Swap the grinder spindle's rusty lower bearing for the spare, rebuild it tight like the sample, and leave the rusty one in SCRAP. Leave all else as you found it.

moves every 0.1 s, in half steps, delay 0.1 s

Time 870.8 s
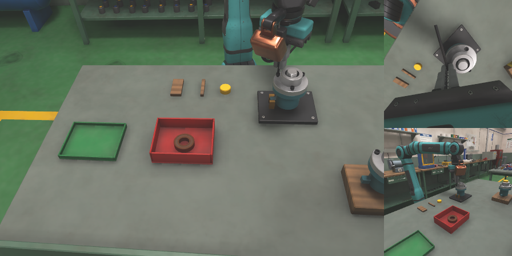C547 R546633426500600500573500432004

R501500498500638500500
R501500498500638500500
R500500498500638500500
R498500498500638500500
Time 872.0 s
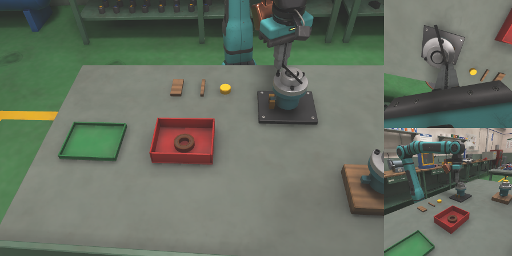C547 R545631424500600501412500452004

R504498505500362500500
R501498507500360500500
R502498506500360500500
R500498506498362501500
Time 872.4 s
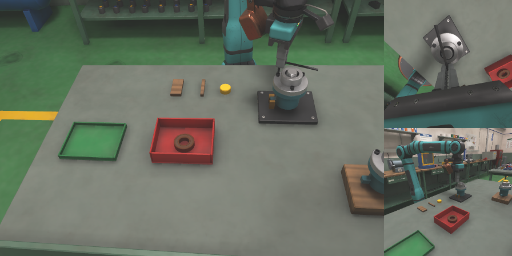C547 R546631425499600501463500407004

R499498506498362500500
R498498506498364500500
R497498505500364500500
R497500505500364500500
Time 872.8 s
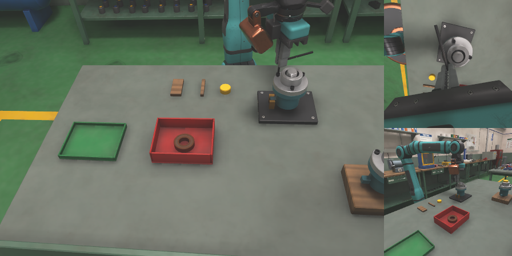C547 R546631426499600500542500409004

R496500505500362500500
R497498506500362500500
R496498505500362500500
R495498504500364500500
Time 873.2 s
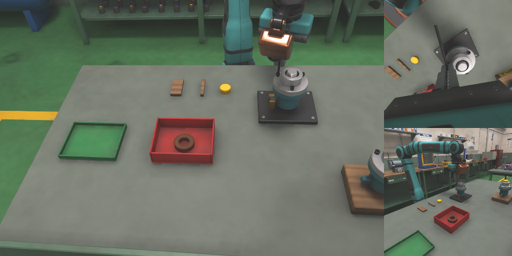C547 R545632426500600499594500467004

R494498501500364500500
R496498500500364498500
R496500499501362498500
R498500499500362500500
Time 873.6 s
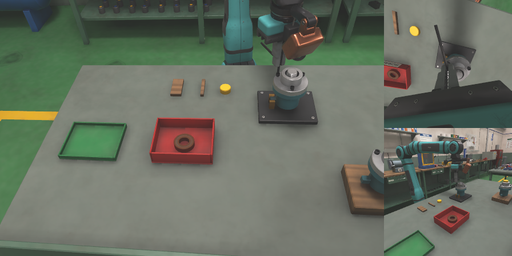C547 R544632426500600499589500545004

R498500499500362500500
R499498498500364500500
R499498498500364500500
R499498498500364500500
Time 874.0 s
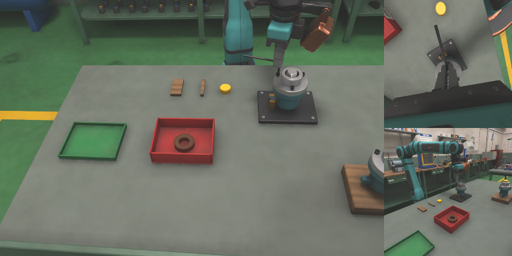C547 R544632425501600500530500596004

R500498498500362500500
R502498496500360500500
R503500497500362500500
R503504499500396500500
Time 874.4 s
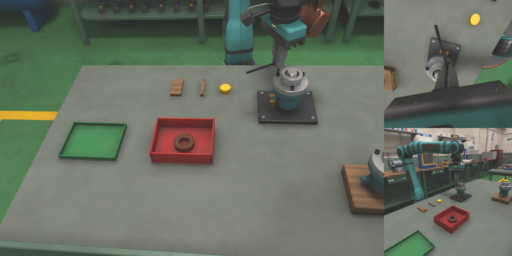C547 R544632425501600500452500588004

R502508501500440500500
R501508502
hold
hold
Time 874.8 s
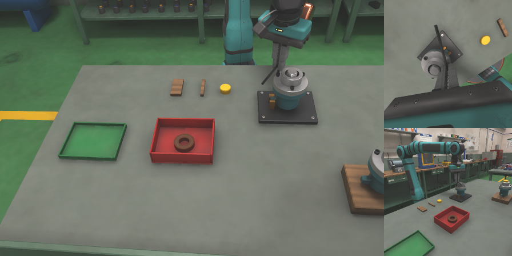C547 R544633424501600501417500556004

hold
R499500503500546500500
R498500504500592500500
R496500505500626500500
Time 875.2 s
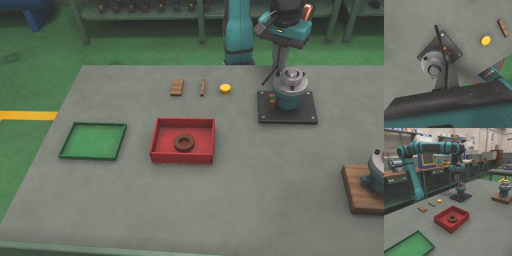C547 R544633424501600501420500561004

R497500506499638501500
R498500506499640502500
R500500506499640502500
R501500506500640500500
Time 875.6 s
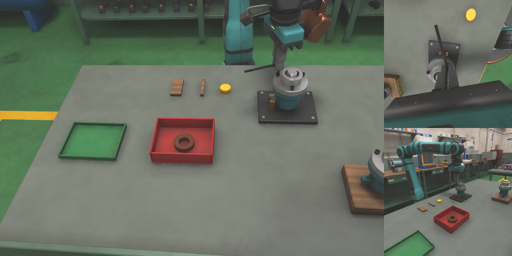C547 R544633425500600500485500599004

R500500506500642500500
R502500506498642501500
R503500505498642501500
R504500505498640501500
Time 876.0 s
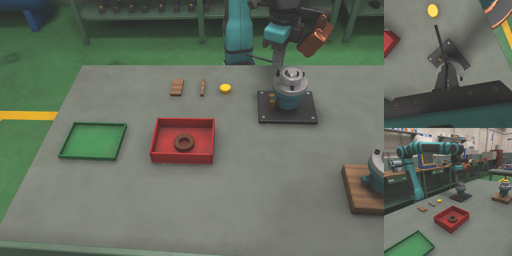C547 R544633426500600500570500571004

R505500504500640500500
R505500503500642500500
R506500502500642500500
R504500500500642500500
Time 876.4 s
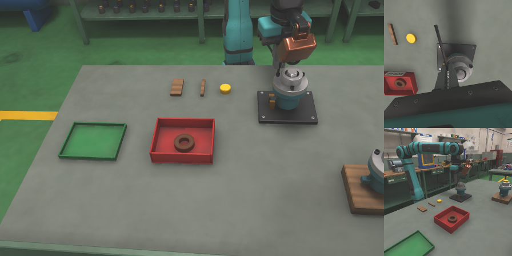C547 R545633426500600500600500508004

R504500499498640500500
R504500499498640501500
R503500498498642501500
R503500497500642500500
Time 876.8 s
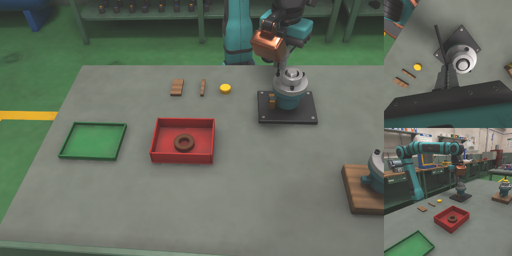C547 R545633426500600500573500432004

R501500498500642500500
R501500498500640500500
R500500498500640500500
R498500498500642500500
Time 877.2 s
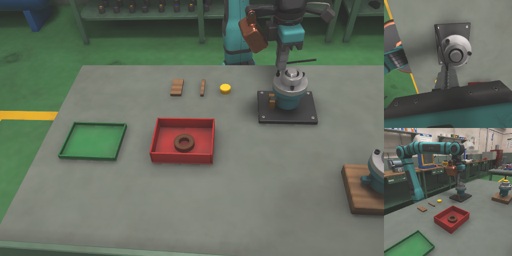C547 R546633425499600500499500400004

R497500497500642500500
R497500497500642500500
R496498498500632500500
R497490500500586500500
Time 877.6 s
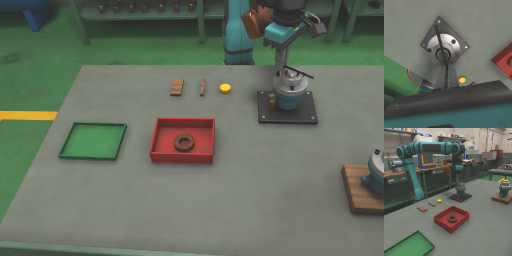C547 R546633425499600500426500433004

R499484502500528500500
R501482503500458500500
R503488503500404500500
R503494504500372500500
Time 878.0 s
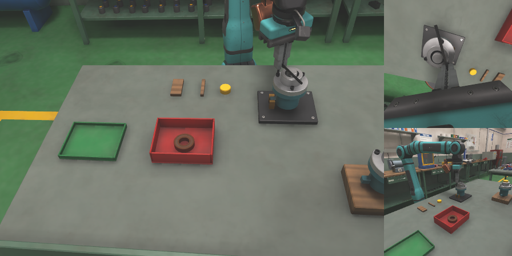C547 R545632424500600501410500457004

R504498505500360500500
R503498506500360500500
R501498506500362500500
R500498506498362501500
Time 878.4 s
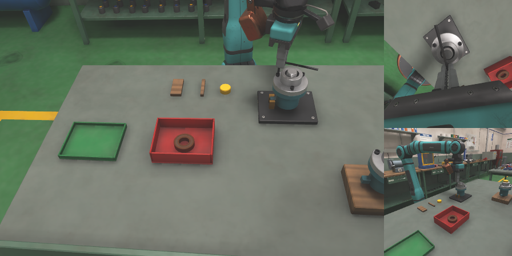C547 R546632425499600501475500403004

R499498506498364500500
R498498508498364500500
R498498508500364500500
R497500505500362500500
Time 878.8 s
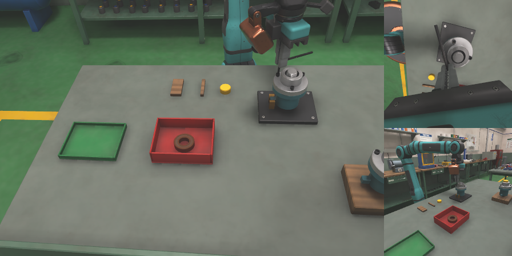C547 R546632425499600499543500410004

R496500505500362500500
R495500504500362500500
R495498503500364500500
R494498502500364500500
